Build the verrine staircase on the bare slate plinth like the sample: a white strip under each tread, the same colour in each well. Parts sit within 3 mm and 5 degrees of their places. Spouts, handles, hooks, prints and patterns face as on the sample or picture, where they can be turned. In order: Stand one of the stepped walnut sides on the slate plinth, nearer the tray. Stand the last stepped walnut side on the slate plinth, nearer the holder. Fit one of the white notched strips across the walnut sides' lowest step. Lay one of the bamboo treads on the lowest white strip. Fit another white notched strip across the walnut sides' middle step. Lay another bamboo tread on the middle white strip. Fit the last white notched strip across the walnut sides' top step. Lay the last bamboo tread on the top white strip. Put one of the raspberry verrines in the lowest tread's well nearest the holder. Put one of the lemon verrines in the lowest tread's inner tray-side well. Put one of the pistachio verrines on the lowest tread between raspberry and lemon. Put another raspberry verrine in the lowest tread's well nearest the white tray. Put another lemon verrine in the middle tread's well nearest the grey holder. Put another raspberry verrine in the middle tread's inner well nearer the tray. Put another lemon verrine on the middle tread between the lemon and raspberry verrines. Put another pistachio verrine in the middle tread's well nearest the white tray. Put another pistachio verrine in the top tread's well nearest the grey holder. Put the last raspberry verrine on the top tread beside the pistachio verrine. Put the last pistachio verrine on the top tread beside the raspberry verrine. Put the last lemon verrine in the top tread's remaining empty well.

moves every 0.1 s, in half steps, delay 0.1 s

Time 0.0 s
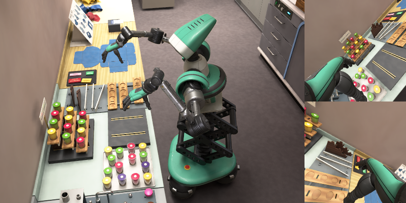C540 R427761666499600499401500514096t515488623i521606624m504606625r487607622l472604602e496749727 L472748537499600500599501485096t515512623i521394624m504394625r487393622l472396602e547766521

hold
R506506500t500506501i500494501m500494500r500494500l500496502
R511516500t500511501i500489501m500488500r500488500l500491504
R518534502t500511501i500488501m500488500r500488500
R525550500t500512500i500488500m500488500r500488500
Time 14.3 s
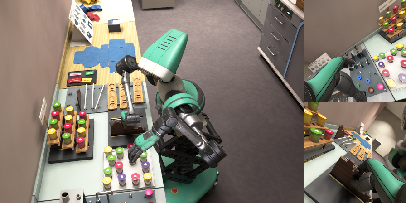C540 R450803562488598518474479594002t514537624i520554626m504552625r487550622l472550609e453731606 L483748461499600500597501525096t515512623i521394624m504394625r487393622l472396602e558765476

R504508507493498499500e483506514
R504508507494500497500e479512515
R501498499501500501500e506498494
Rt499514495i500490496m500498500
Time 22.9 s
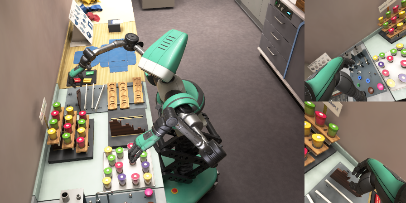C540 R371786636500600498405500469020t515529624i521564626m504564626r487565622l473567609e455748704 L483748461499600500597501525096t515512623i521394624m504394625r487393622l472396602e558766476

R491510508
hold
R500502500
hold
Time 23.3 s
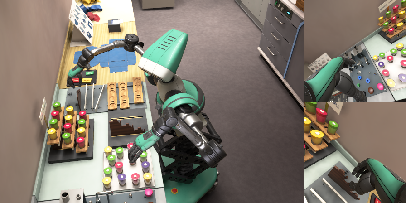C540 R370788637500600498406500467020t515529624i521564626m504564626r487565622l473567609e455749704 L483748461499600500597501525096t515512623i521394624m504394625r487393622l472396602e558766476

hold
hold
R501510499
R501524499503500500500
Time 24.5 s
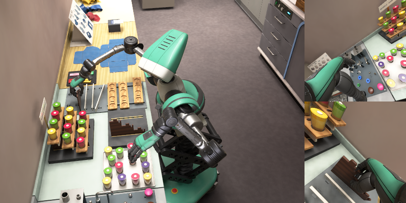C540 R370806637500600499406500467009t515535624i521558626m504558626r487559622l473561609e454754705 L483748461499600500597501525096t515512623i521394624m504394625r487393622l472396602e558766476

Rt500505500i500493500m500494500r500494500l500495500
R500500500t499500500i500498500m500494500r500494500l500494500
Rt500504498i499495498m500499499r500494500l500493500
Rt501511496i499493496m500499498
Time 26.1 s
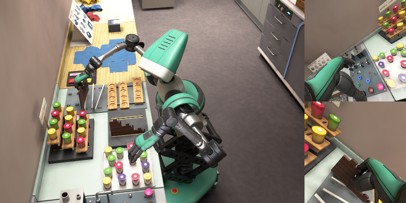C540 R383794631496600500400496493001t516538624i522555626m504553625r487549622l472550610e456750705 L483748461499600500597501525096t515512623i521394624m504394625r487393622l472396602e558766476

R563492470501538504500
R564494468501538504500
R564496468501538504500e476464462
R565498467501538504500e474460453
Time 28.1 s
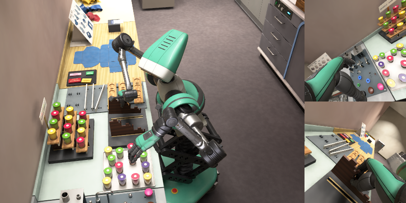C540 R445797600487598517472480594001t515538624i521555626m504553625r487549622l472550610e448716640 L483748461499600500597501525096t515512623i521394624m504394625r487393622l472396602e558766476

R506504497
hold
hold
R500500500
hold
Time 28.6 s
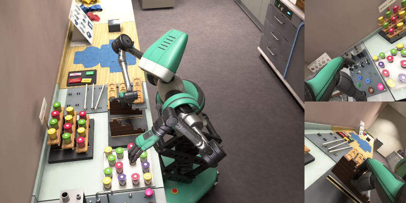C540 R445798600488598516473481594001t515538624i521555626m504553625r487549622l472550610e448717639 L483748461499600500597501525096t515512623i521394624m504394625r487393622l472396602e558766476

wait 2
R501502499
R501506496503500500500
R500508494504498499500
R500508494
R501508493503498500500
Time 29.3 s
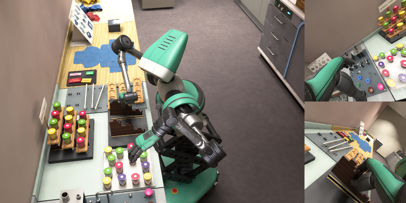C540 R445799599489598518472480594001t515538624i521555626m504553625r487549622l472550610e447718637 L483748461499600500597501525096t515512623i521394624m504394625r487393622l472396602e558766476

R503508494
R503510494
R501508493
R500504492
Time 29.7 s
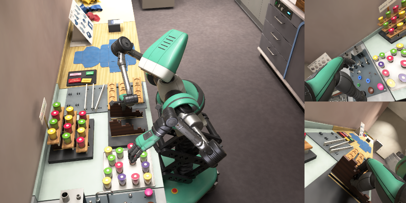C540 R446802598488598519471479593001t515538624i521555626m504553625r487549622l472550610e447719634 L483748461499600500597501525096t515512623i521394624m504394625r487393622l472396602e558766476

R502502490
R503502492499500499500
R501502499496500499500
R500502508494500500500
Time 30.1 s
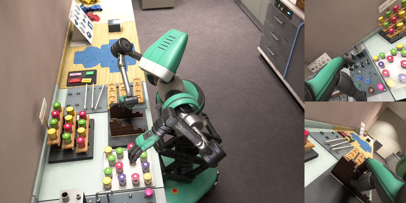C540 R446802596489598518471479594001t515537624i521555626m504553625r487549622l472550610e446720634 L483748461499600500597501525096t515512623i521394624m504394625r487393622l472396602e558766476

R498502513494500500500
R501504513492500500500
R501506510490498498500
R503506509490498496500
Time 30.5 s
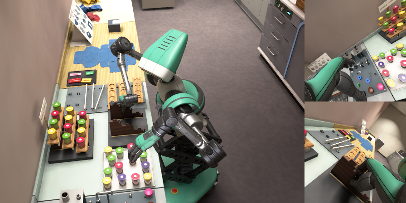C540 R446803598489599513471485594001t515537624i521555626m504553625r487549622l472550610e446719638 L483748461499600500597501525096t515512623i521394624m504394625r487393622l472396602e558766476

R501506507493500496500
R499506507493500496500
R494506506493500493500
R493508504494500491500
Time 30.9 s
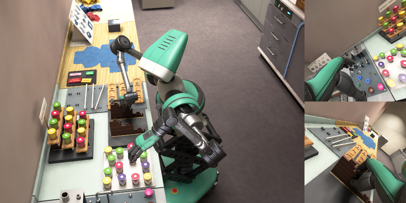C540 R446805599492599507470491595001t515537624i521555626m504553625r487549622l472550610e444720643 L483748461499600500597501525096t515512623i521394624m504394625r487393622l472396602e558766476

R493508507496500490500
R494508506496500490500
R496506504
R499504501499500499500
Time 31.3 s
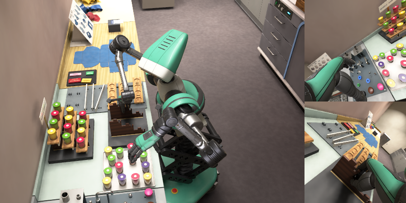C540 R445807600499600503470497595001t515537624i521555626m504553625r487549622l472550610e442722647 L483748461499600500597501525096t515512623i521394624m504394625r487393622l472396602e558765476

Ri499488495r501498499
hold
Rt499513495i500489496
Rt500506498i500495498m500499499r500499500
R499502501t500499500i500501500m500501500r499500500
Rr500501500l500501500
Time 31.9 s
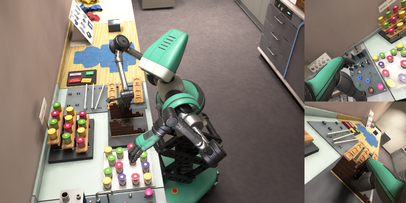C540 R445807600499600503470497595002t515537624i521555626m504553624r487549622l472550610e442722647 L483748461499600500597501525096t515512623i521394624m504394625r487393622l472396602e558766476

Rt500499500i500502500m500502500r500502500l500502500
R500500500t500498500i500502500m500503500r500503500l500503500
Rt500496500i500504500m500504500r500504500l500505500
Rt500491500i500510500m500510501r500510499l500515500
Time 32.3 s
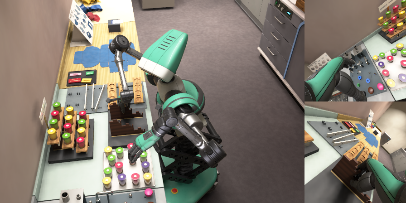C540 R445807600499600503470497595007t515534625i520557626m504555624r487552622l472552609e442722647 L483748461499600500597501525096t515512623i521394624m504394625r487393622l472396602e558766476

Rt500494500i500508500r500515500l500514500
Rr500511500l500510500
Ri501501499m500503500l500504500
hold
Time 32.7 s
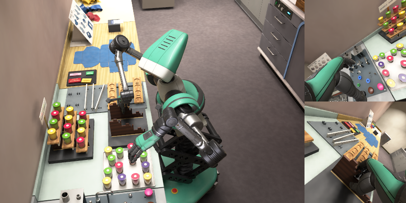C540 R445807600499600503470497595022t515528625i520566626m504564625r487565622l472567610e442722647 L483748461499600500597501525096t515512623i521394624m504394625r487393622l472396602e558766476

hold
R500494500 L501494501
R500486500e499494504 L503484500e493494496
R500474500e496490507 L504474501e493484496
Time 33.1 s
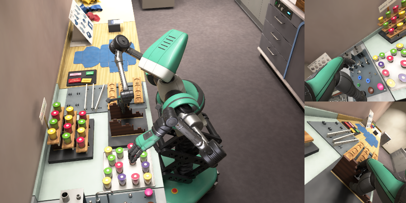C540 R445806600499600503470497595023t515528625i521565625m504565625r487566622l472567610e442721647 L483748461499600500597501525096t515512623i521394624m504394625r487393622l472396602e557765475

R501464501499500501500e497482508 L503464503499500501500e500472497
R503460503e501474507 L503460503e503462500
R501454501e506466506 L501452501e503454500
R500448500e507464507 L500446500500500500500e501448499
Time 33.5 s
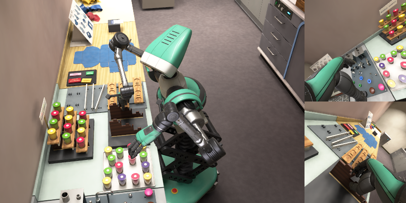C540 R445798600499600502470497595023t515528625i521565625m504565625r487566622l472567610e443716649 L484739462499600500597501525096t515512623i521394624m504394625r487393622l472396602e557757475

R500444500e508464509 L500442500e499446499
R500452500e508466506 L500454500e503454500
R500458500e507468504 L500460500e504458501
R500462500e507466501 L500462500e507460501
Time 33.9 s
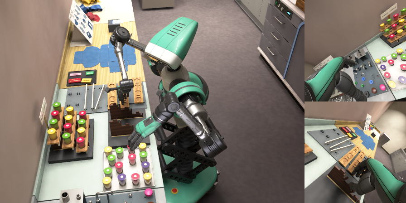C540 R445788600499600502470497595023t515528625i521565625m504565625r487566622l472567610e444710651 L484729462499600500597501525096t515512623i521394624m504394625r487393622l472396602e557749474

R500458500e508462503 L500456500e507454501
R501458501e508462503 L500458500e508452503
R501458501e508464503 L500458500e507454501
R499460501e507466504 L500460500e504456501
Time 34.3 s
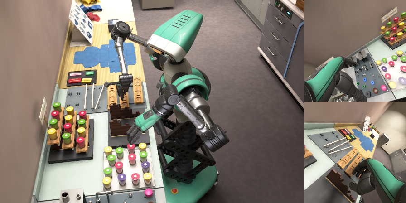C540 R445778600499600502469497595023t515528625i521565625m504565625r487566622l472567610e446700651 L484720461499600500597501525096t515512623i521394624m504394625r487393622l472396602e558737475

R499460501e506466503 L499460501e504458501
R500458500e507464501 L499458501e507454501
R500460500e507464501 L500458500e507454501
R500462500e506466500 L500462500e504458501
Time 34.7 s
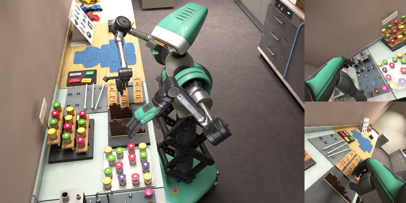C540 R445769600499600502469497595023t515528625i521565625m504565625r487566622l472567610e448693652 L484711462499600500597501525096t515512623i521394624m504394625r487393622l472396602e559727475

R500460500e504464501 L500460500e504456501
R500456500e506462503 L497454500e504450501
R500458500e504464501 L497458500e504452501
R500458500e504464501 L500458500e504454501
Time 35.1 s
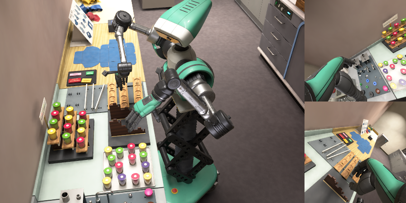C540 R445760600499600502469498595023t515528625i521565625m504565625r487566622l472567610e449685653 L484702461499600500597501525096t515512623i521394624m504394625r487393622l472396602e560717475

R500458500e504464501 L500458500e504456501
R501460501e503466503 L500460500e503456500
R500458500e503468503 L500458500e503454500
R499462501e501470501 L499462501e501458501
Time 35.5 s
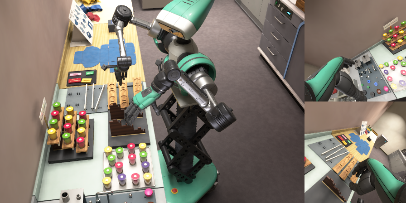C540 R445751600499600502469497595023t515528625i521565625m504565625r487566622l472567610e450678653 L484693461499600500597501526096t515512623i521394624m504394625r487393622l472396602e561707476

R499464501501500499500e499472501 L499464501e500460500
R500462500e499470501 L499462501500500500500e501458501
R500468500e497472500 L499468499e503462500
R500478500e497480500 L499478499e501472501
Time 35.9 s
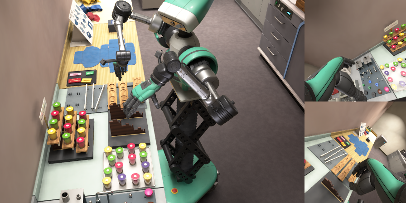C540 R445743600499600503469497595023t515528625i521565625m504565625r487566622l472567610e449672653 L483685461499600500597501526096t515512623i521394624m504394625r487393622l472396602e561699476

R500486500e496494501 L500484500500500500500e497484500
R500494500e496504504
hold
hold
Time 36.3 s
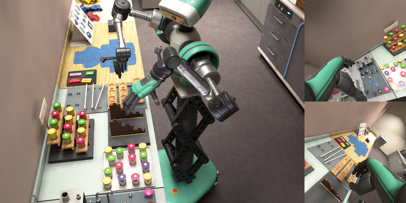C540 R445741600499600503469497595023t515528625i521565625m504565625r487566622l472567610e449671654 L483683461499600500597501526096t515512623i521394624m504394625r487393622l472396602e561698476

L500496500
hold
hold
B497504500
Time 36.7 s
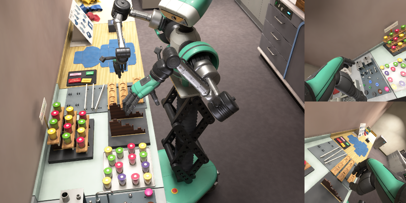C540 R445741600499600503469497595023t515528625i521565625m504565625r487566622l472567610e449671654 L483683461499600500597501526096t515512623i521394624m504394625r487393622l472396602e561697476

B493511500
B488519501
B483525501
B480530501
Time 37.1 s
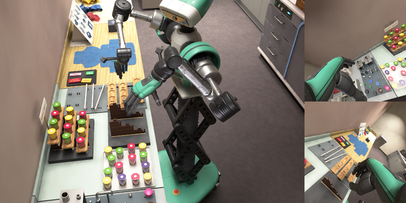C540 R448741596500600502469498595023t515528625i521565625m504566625r487566622l472567610e455671648 L487682458500600500597500526096t515512623i521394624m504394625r487393622l472396602e568697470

B478532501
R503498500 B478533502
B479531501
B482527501
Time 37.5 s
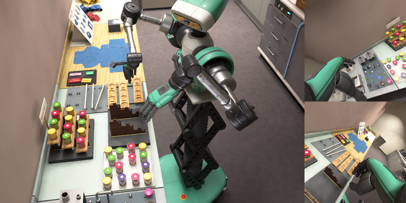C540 R462741584499600503469497595023t515528625i521565625m504566625r487566622l472567610e467671637 L502683445499600500597501526096t515512623i521394624m504394625r487393622l472396602e581697459

B486522501
B490515501
B495508500
hold
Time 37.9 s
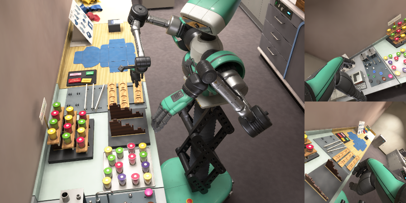C540 R470741577499600503469497595023t515528625i521565625m504566625r487566622l472567610e473671631 L510683438499600501596501526096t515512623i521394624m504394625r487393622l472396602e587697454

hold
hold
hold
hold
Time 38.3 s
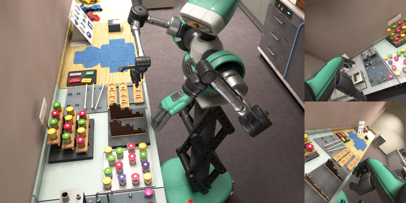C540 R469741578500600503469497595023t515528625i521565625m504566625r487566622l472567610e473671631 L508682440499600500597501526096t515512623i521394624m504394625r487393622l472396602e587697454

R493506510500494500500t500502500m500499500r500499500l500499500e504488510
R476516527500486500500t500505499i500499500e508476523
R461528543496478499500t501509498i499497499e512470544
R454536556490474496500t500502500i499500500e511482565
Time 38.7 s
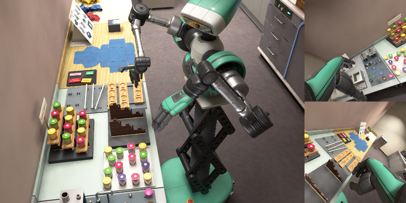C540 R466744581499600503462497593019t515531624i521565625m504565625r487565622l472567610e475667636 L509683438499600500596501526096t515512623i521394624m504394625r487393622l472396602e587697454

R448540567486472491500t500498500i500499500m500499500e509506595
R448540573483470491500e510534619
R450542574480468491500e521540622
R450542574480468491500
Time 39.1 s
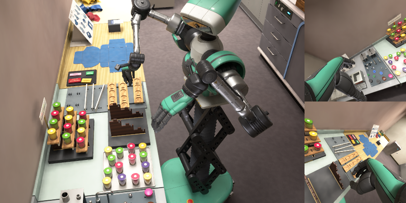C540 R457751593505600493446508584018t515531624i521564625m504564625r487565622l472566610e477670652 L509683439499600500596501526096t515512623i521394624m504394625r487393622l472396602e587697454

R447542574482468490500e541552614
R447544574483468491500e547564605
R444548577485468493500e553562594
R441552577486468494500e550562574
